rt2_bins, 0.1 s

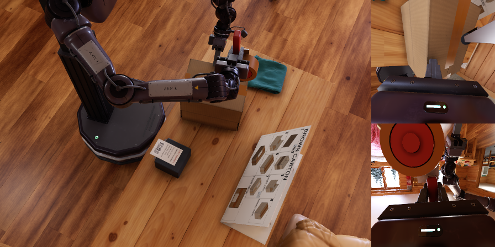R 605 -56 439, -2 97 -26, -99 -4 -10, 22. L 524 18 214, 2 -59 -81, 3 -81 59, 0. Base. Camera 665 -910 1624, -12 40 -91, 96 28 0

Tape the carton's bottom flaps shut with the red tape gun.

0 128 128 128 128 128 128 227 125 128 128 128 128 128 246 131 128 128
